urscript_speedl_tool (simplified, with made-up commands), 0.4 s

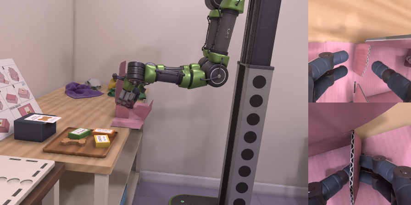R -113 393 1597, -39 92 2, 24 8 97, 0, tips 0 -9 144, 12 6 145, -12 3 144. L -129 303 1344, -32 83 45, 9 -45 89, 32, tips 0 25 145, 12 -24 147, -12 -24 147. Base. Camera 414, 2 22 97, 100 -8 0

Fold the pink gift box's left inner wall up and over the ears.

right: speedl(in_tool([0.000, -0.001, 0.001, 0.00, 0.00, 0.00]), a=5)
right: rq_move(255)
right: set_thumb([0.000, 0.000, 0.000])
right: set_index([0.000, 0.000, 0.000])
right: set_middle([0.000, 0.000, 0.000])
left: speedl(in_tool([0.094, -0.008, 0.021, -0.05, 0.03, -0.07]), a=5)
left: rq_move(196)
left: set_thumb([0.000, -0.002, 0.000])
left: set_index([0.000, 0.001, 0.000])
left: set_middle([0.000, 0.001, 0.000])
set_base([0.000, 0.000, 0.000])
